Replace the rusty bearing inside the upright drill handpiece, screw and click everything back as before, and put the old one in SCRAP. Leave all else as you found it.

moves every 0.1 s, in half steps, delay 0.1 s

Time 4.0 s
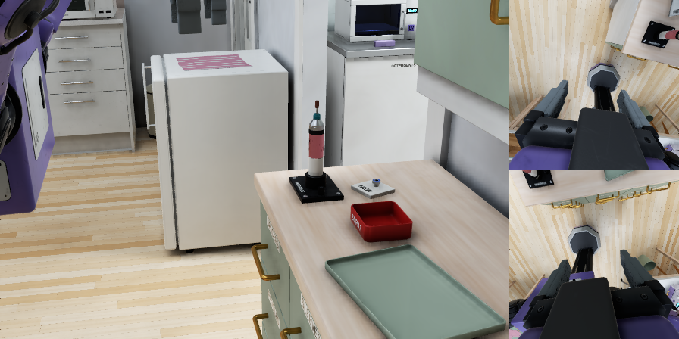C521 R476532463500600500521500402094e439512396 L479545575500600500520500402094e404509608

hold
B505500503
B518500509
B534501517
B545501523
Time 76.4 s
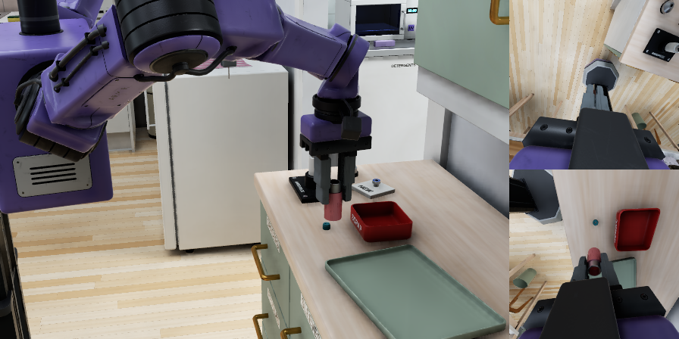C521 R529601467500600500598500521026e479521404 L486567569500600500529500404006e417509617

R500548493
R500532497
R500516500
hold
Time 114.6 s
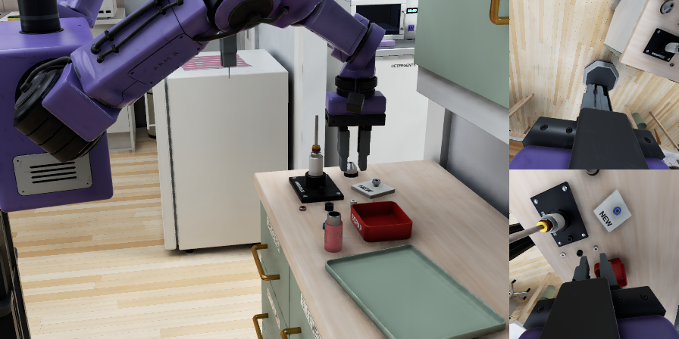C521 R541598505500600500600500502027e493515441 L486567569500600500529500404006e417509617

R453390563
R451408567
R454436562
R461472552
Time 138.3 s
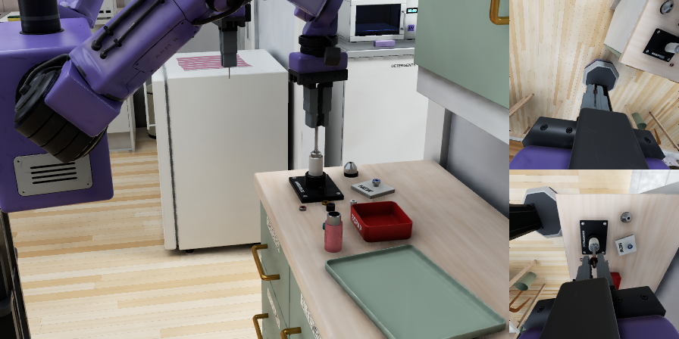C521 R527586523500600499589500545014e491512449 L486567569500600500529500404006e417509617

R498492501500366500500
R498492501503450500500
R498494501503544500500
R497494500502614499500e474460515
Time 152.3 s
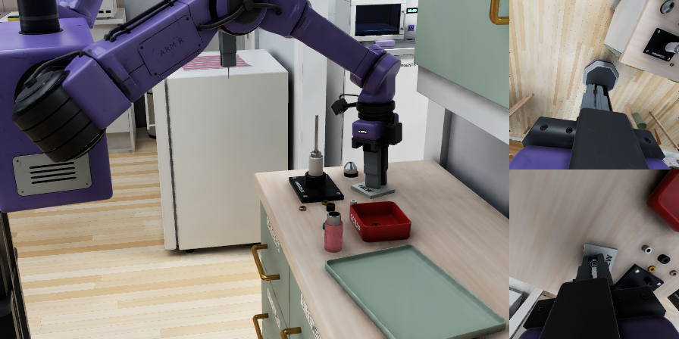C521 R556616522505600496438500422014e491525482 L485567570500600500529500404006e417509617

R500500500
R500492500
R500480500500498500500
R500458500500496500500e495480486
R496440501500490500500
R487422500500466500500
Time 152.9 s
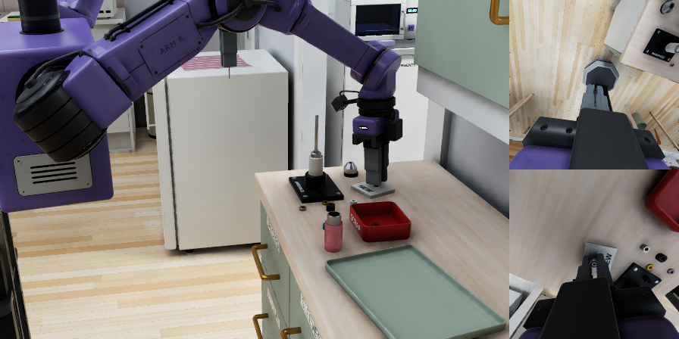C521 R556613522505600496439500421014e490523481 L486567570500600500529500404006e417509617

R477410500500436500500
R462404499500402500500
R448402501498376501500
R433404501498360501500e476440418
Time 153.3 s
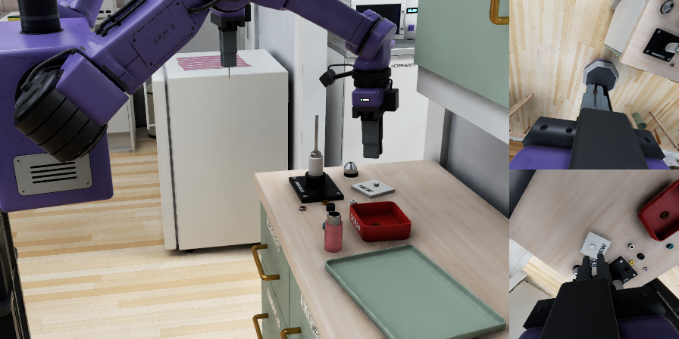C521 R553599522507600498467501406014e487514476 L486567570500600500529500404006e417509617

R423408501498354501500e480448410
R418414501500354500500e483460408
R418424501500352500500e492476413
R427448503498352501500e507498422
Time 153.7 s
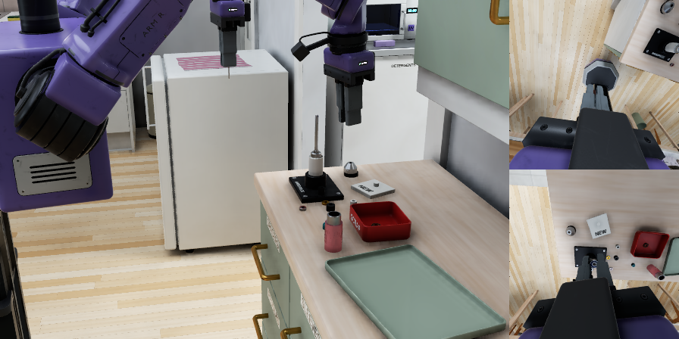C521 R541583522507600503549500413014e483504461 L486567570500600500529500404006e417509617

R440472503498356501500
R456498501498380501500
R470514500498410501500
R483528500500446500500
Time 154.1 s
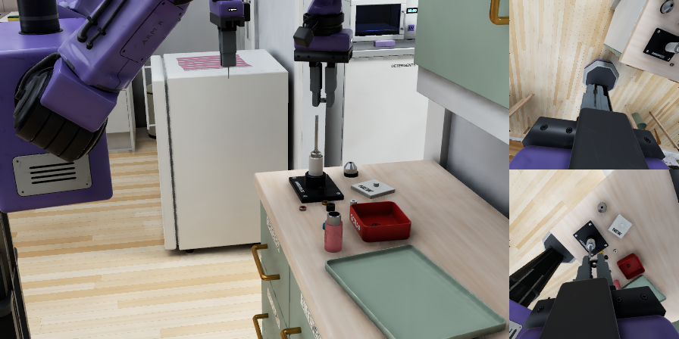C521 R529576523502600507598499478014e485505449 L485567570500600500529500404006e417509617

R491532502
R496526501
hold
hold
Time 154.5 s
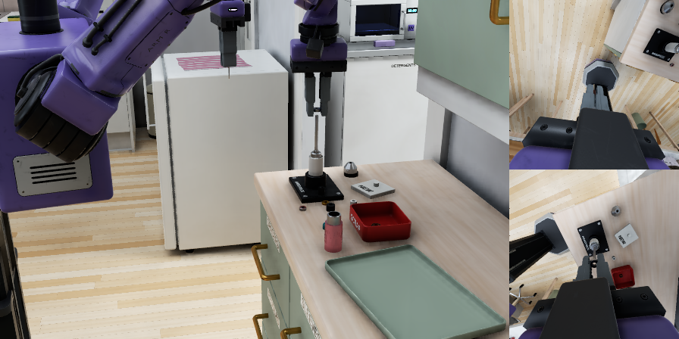C521 R527581523500600507600500502014e487507448 L486567570500600500529500404006e417509617

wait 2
R500500500
R501502502
R501504502
R500506500
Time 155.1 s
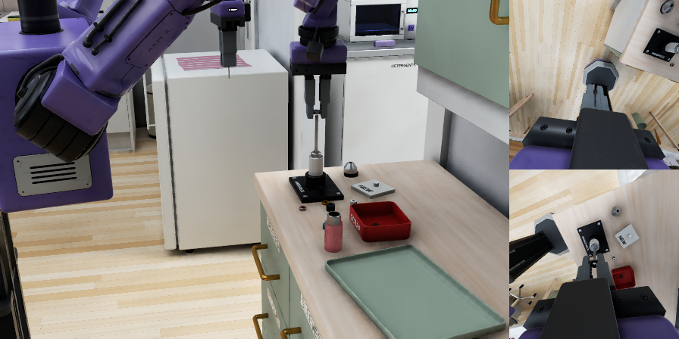C521 R527582523500600507600499502014e487508448 L486567570500600500529500404006e417509617

R502506499
R500508500
R500506500
hold
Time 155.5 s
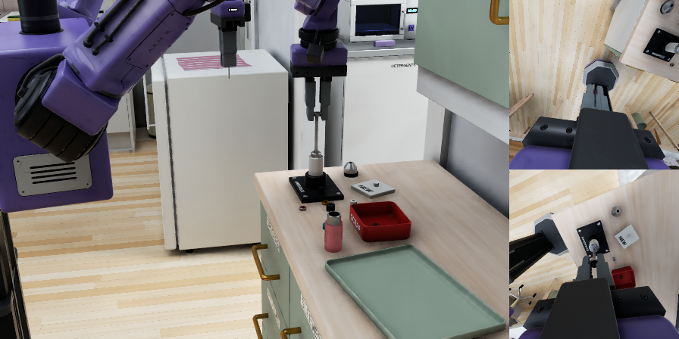C521 R527583523501600507600499502014e487508448 L485567570500600500529500404006e417509617

hold
R500508500498452501500
R500510500498402501500e537544482
R500510500498366501500e547558479
R502510499501372502500
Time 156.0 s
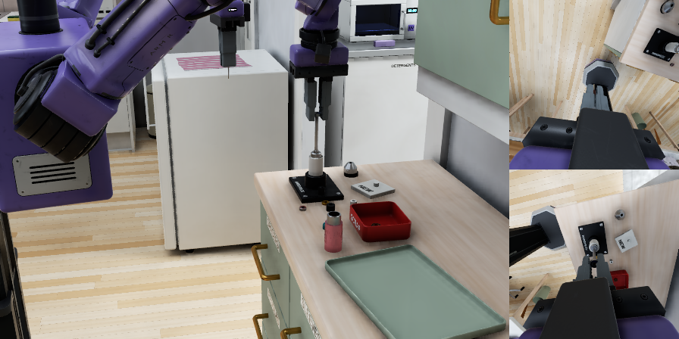C521 R527583523499600506597500525014e490510447 L485567570500600500529500404006e417509617

R502510499501450502500
R500510500500542500500
R500510500499610498500e471462512
R500510500498630501500
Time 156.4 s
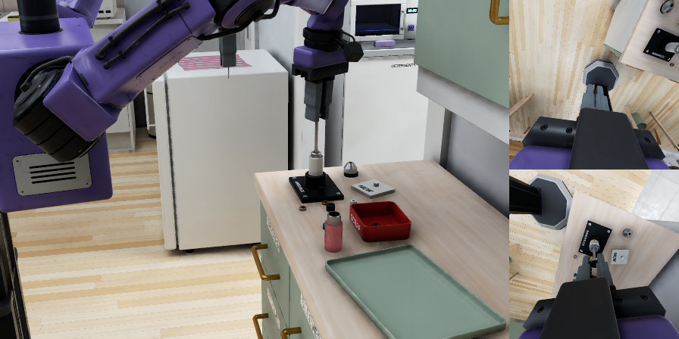C521 R527583523496600506580500559014e493515445 L485567569500600500529500404006e417509617

R500510500500598503500
hold
R500508500500518500500
hold
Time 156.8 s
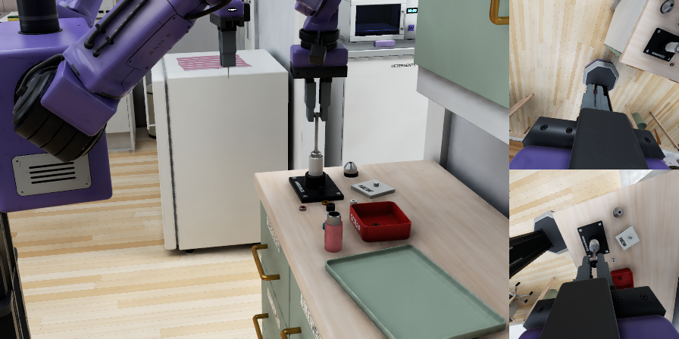C521 R527583523500600507600500504014e488509447 L485567569500600500529500404006e417509617

hold
R500512500498452501500
R500516500498402501500
R500518500498364501500e545558483
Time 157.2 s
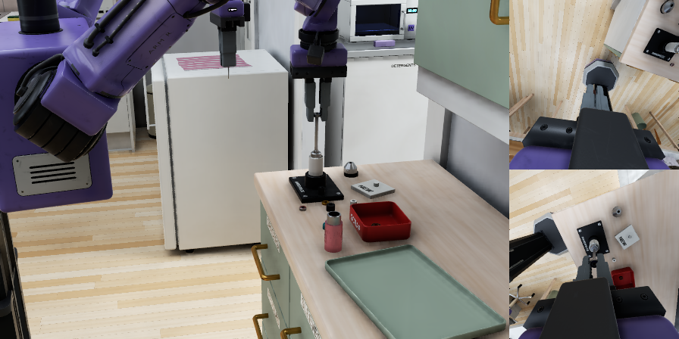C521 R527583523500600507600499508014e489509447 L485567570500600500529500404006e417509617

R500518500500354500500e546562485
R502518499500350500500e542562493
R503518500498350501500e537560499
R503520500498350501500e534558505
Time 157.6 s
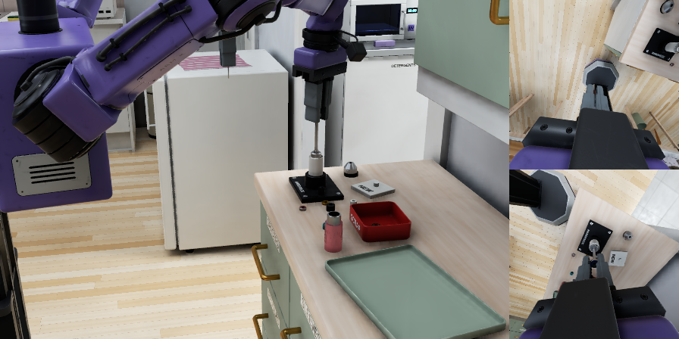C521 R527583523495600505562499579014e495518445 L485567569500600500529500404006e417509617

R503520500498350501500e531556504
R502520499500350500500e528554504
R503520500500366500500e522548503
R501520502500448503500e511524502
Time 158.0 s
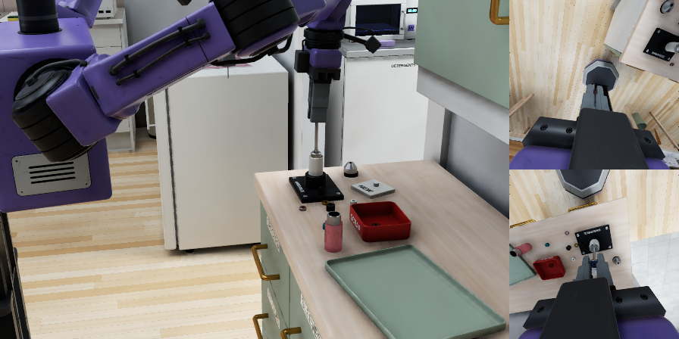C521 R527584523494600498478500597014e500526446 L485567569500600500529500404006e417509617

R501520502500542503500e497494500
R501520502500612503500e488474494
R500520500500640500500e481464492
R500520500498648501500e478460494
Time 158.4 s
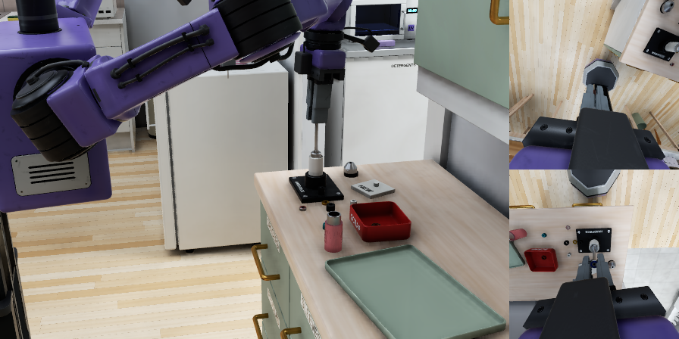C521 R527584523493600499478500598014e500527446 L485567569500600500529500404006e417509617

R500518500498650501500e473456498
R500518500500650503500e472454503
R500518500498650501500e468452507
R500518500498650501500e465450514
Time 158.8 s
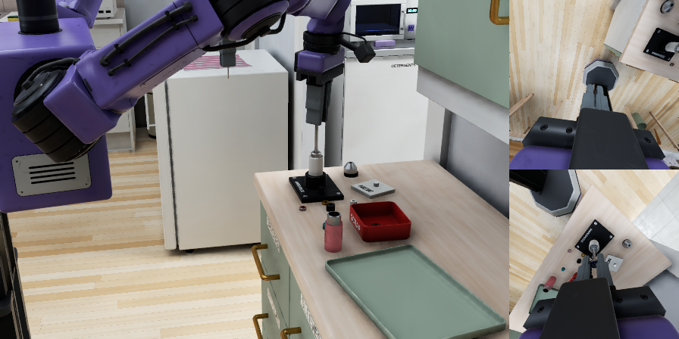C521 R527585523495600505561499579014e496519445 L485567569500600500529500404006e417509617

R500518500498642501500
R500518500500602503500
hold
hold
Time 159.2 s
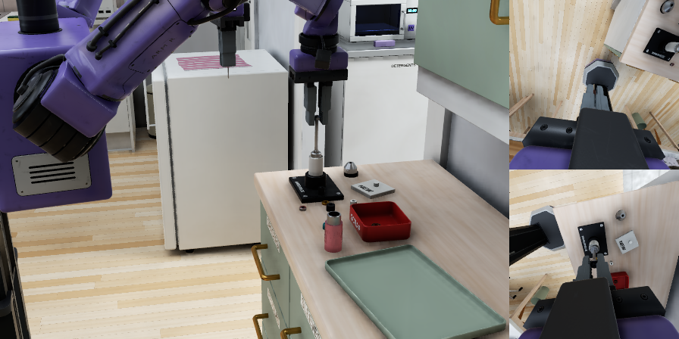C521 R527585523500600507599499510014e490510447 L485567569500600500529500404006e417509617

hold
R502516499498502501500
hold
hold
R500510500
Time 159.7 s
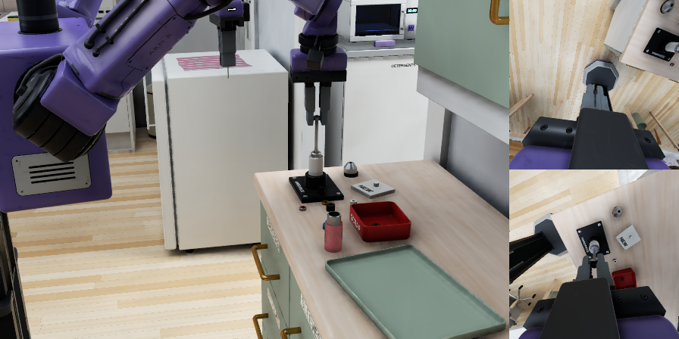C521 R527585523500600508600499502014e489509447 L485567570500600500529500404006e417509617

R500504500498500501510
R500502500498500501506
hold
hold
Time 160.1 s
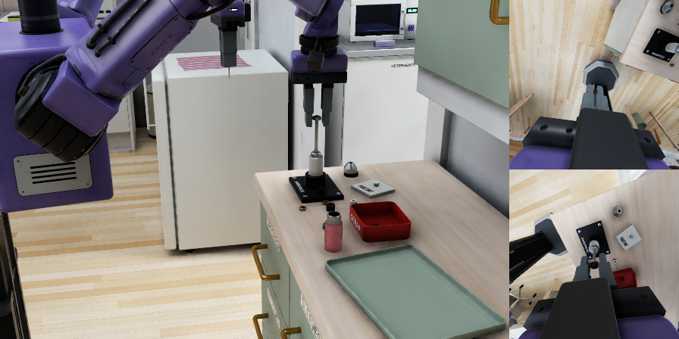C521 R527586523500600507600500502020e489509448 L486567570500600500529500404006e417509617

hold
R499492498497500500500
R502486499494500499500
R502480499493500500500
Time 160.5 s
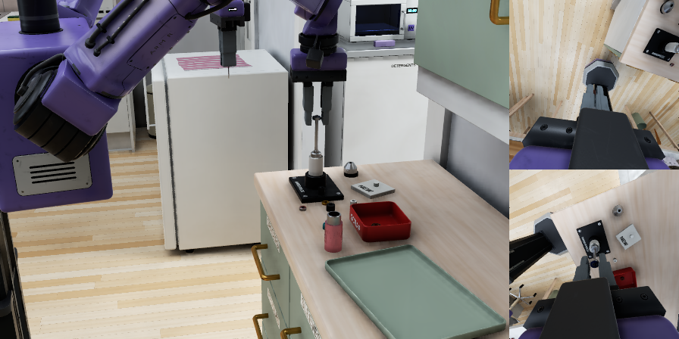C521 R527584523500600506600500502020e489509448 L485567570500600500529500404006e417509617

R500480500493500500500
R500484500493500500500
R499492498493500500500
hold
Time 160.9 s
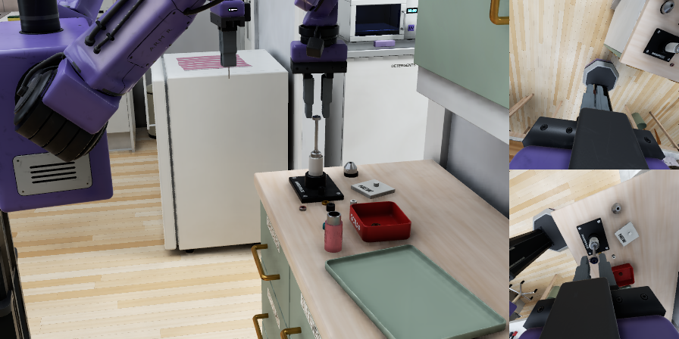C521 R527581523500600502600500502020e488508450 L485567570500600500529500404006e417509617

R500500500497500500500
hold
R500502500500500500490
hold
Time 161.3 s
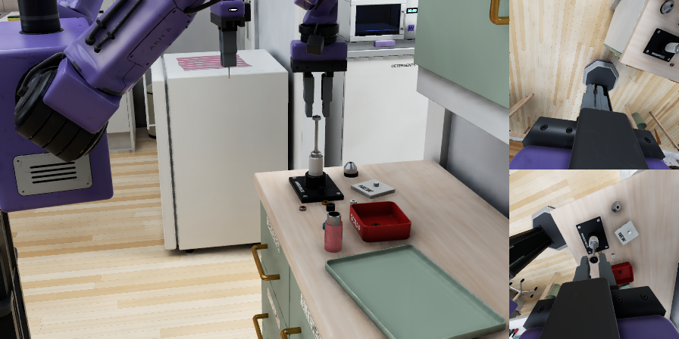C521 R527581523500600500600500502020e487507451 L486567570500600500529500404006e417509617

hold
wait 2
R498504501
R498510501
R500520500
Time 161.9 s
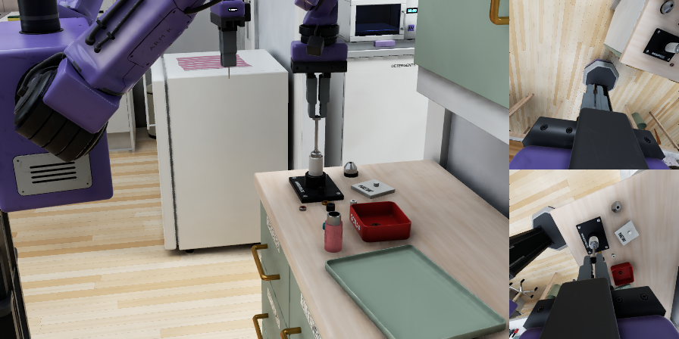C521 R527582523500600500600500502010e487508451 L486567570500600500529500404006e417509617

R499528498
R500542500
R500558500
R500570500
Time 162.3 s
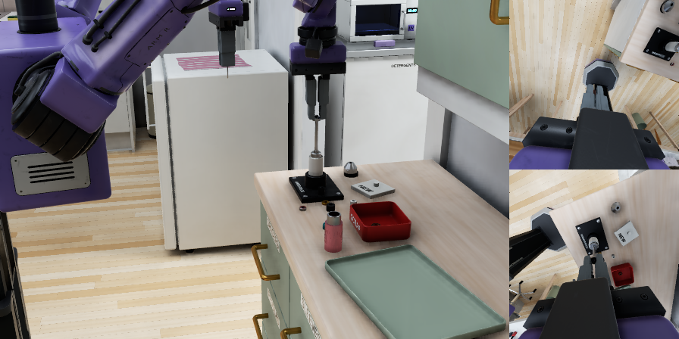C521 R527583523501600501600499502010e488508451 L485567569500600500529500404006e417509617

R500574500
R502572499e521524504
R502568499e521524504
R502564499e518522504
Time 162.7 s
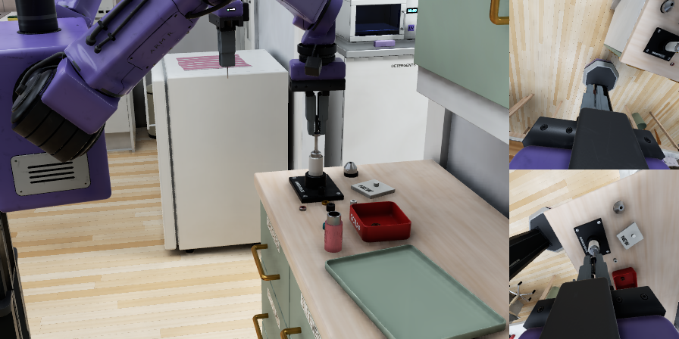C521 R527591523501600501600499502010e489510452 L485567569500600500529500404006e417509617

R502558499e515520506
R500552500
R500546500
R500540500
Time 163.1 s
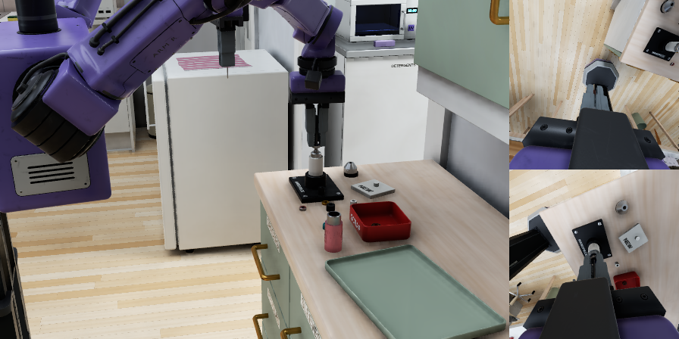C521 R527596523501600501600499502010e491512453 L485567569500600500529500404006e417509617

hold
hold
hold
R502512499498500501510
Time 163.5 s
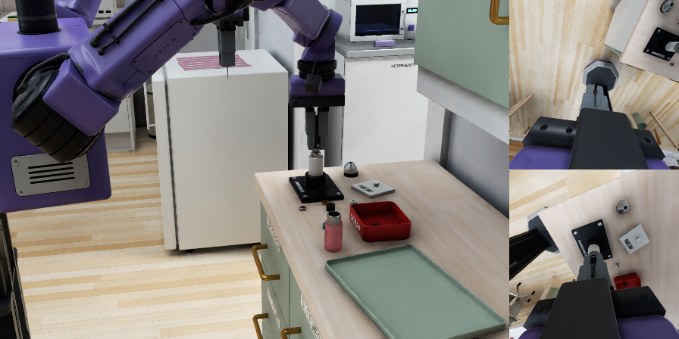C521 R527597523501600501600499502010e492513453 L485567569500600500529500404006e417509617

R502498499
R503478500
R500454500
R496438498
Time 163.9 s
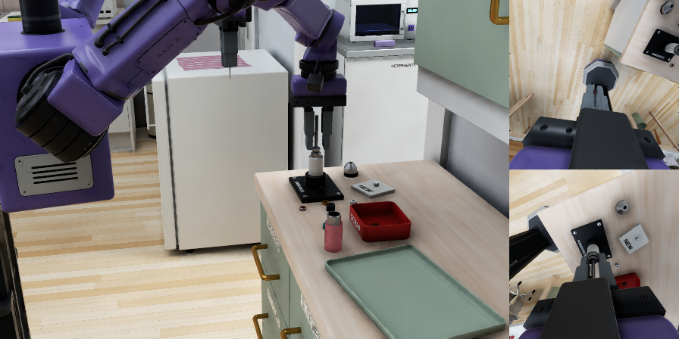C521 R528596523500600500600500502020e491512453 L486567570500600500529500404006e417509617

R496424498
R500404500e478476491
R501388502e477476492
R501378502
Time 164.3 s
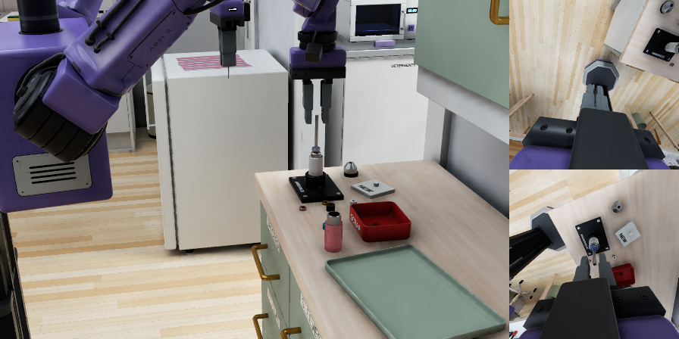C521 R527582523501600500600499502020e488508451 L485567570500600500529500404006e417509617

R500376500
R499396496498498501500
R498422491500496500505
R502464486500494500500
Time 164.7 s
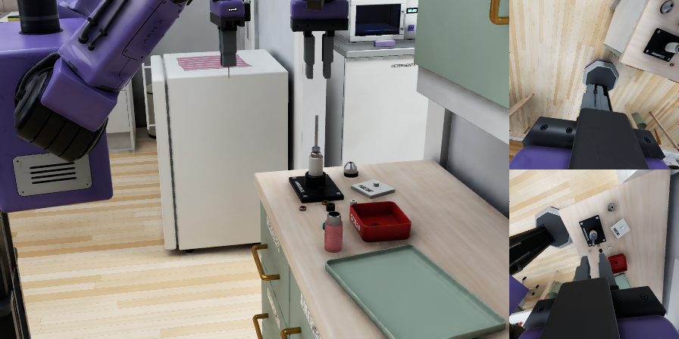C521 R527562522500600500600500502023e483504451 L485567570500600500529500404006e417509617

R506500478500494500500
R507544470498492501500
R508578464498492501500
R507604460500492500500e527528457
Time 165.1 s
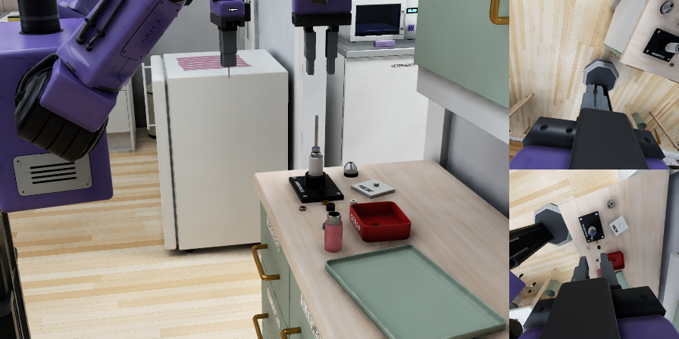C521 R528563519500600500600500506025e482503449 L486567570500600500529500404006e417509617

R507616460500492500500e532534456
R506620458500492500500
R506622458500492500500
R505622464500492500500
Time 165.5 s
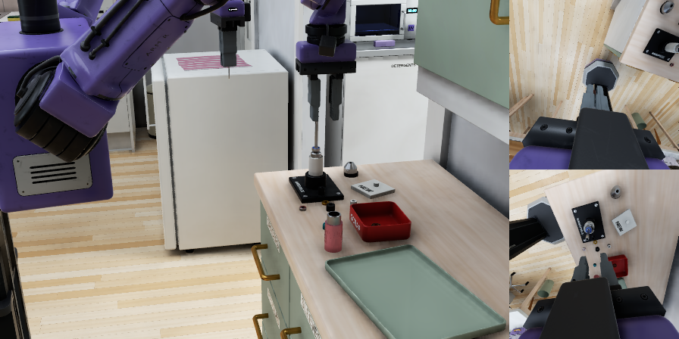C521 R530583512500600500599500511025e487508442 L486567570500600500529500404006e417509617

R504620469500492500500
R503608478500492500500e530542487
R502594483
R500572490
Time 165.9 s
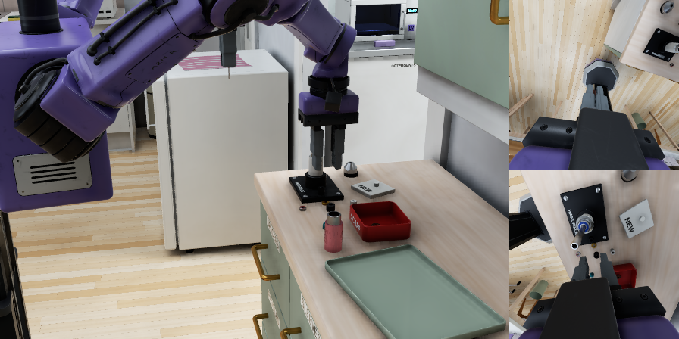C521 R530603506500600500599500516025e493515439 L486567570500600500529500404006e417509617

R501554494
R499530498
R500514500
hold
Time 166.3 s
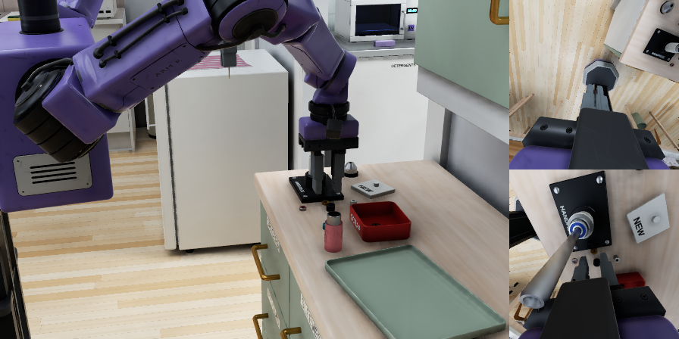C521 R531611505500600500599500516025e496519439 L486567570500600500529500404006e417509617

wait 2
R500504500
R498510501
R498518501
R500524500
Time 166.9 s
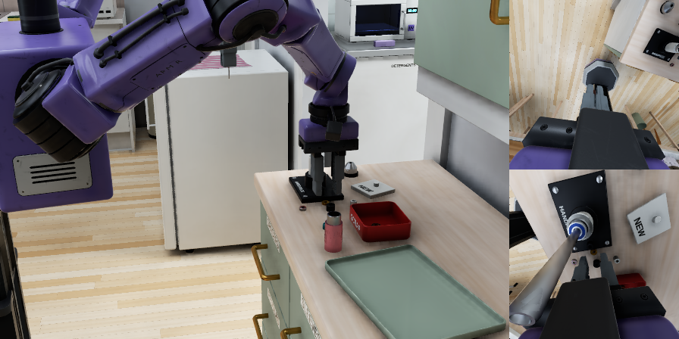C521 R531612505500600500599500516025e496519439 L486567570500600500529500404006e417509617

R500526500
R500524500
R500520500
R500516500
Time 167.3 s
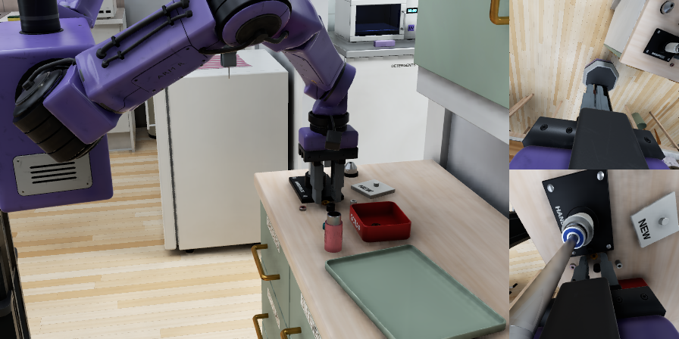C521 R531617506500600500599500516025e497521440 L486567570500600500529500404006e417509617

hold
hold
hold
R500500500500498500475
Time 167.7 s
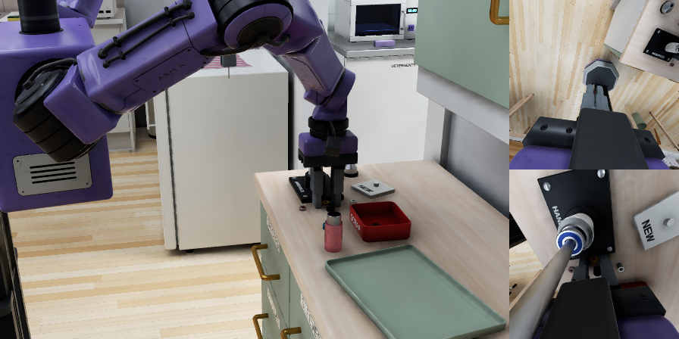C521 R531619506500600500599500516025e497522441 L485567570500600500529500404006e417509617

hold
hold
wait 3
R500492500
R500480500
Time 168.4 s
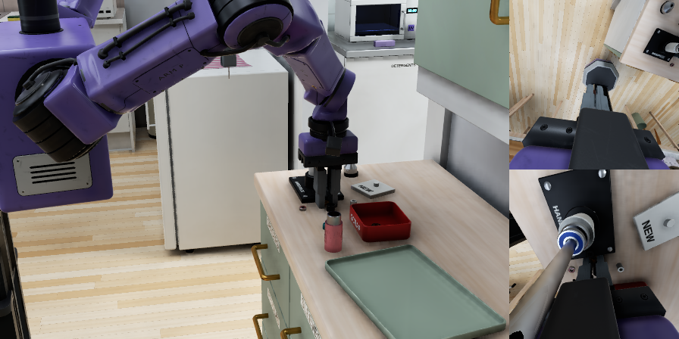C521 R531619506500600500599500517012e498522441 L486567570500600500529500404006e417509617

R500460500
R500440500e485480484
R498418501e478474481
R500398503
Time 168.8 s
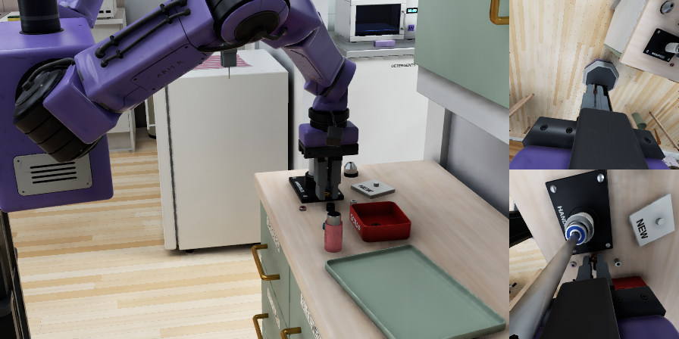C521 R531613506500600500599500517012e496519439 L486567570500600500529500404006e417509617

R498386511
R497380520
R494380535
R491386547e478466531
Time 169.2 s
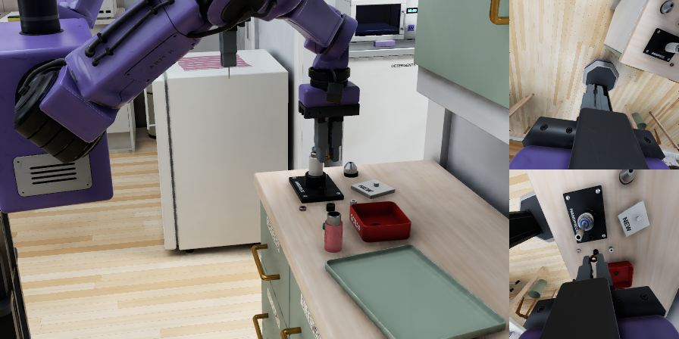C521 R530594507500600500599500517012e491513438 L486567569500600500529500404006e417509617

R488412557
R488442557
R490472550
R492492539
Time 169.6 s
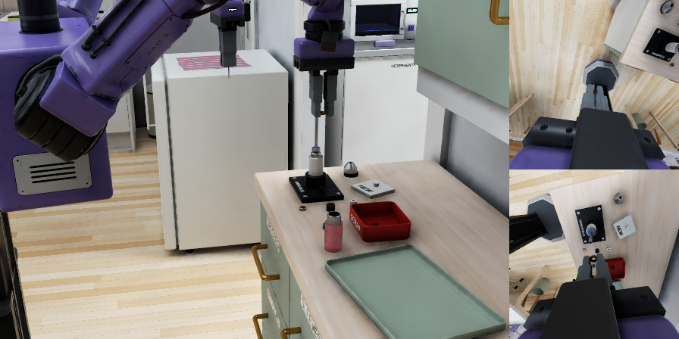C521 R529578516500600499599500517012e488508444 L485567570500600500529500404006e417509617

R495512524
R497526512
R500524503
hold
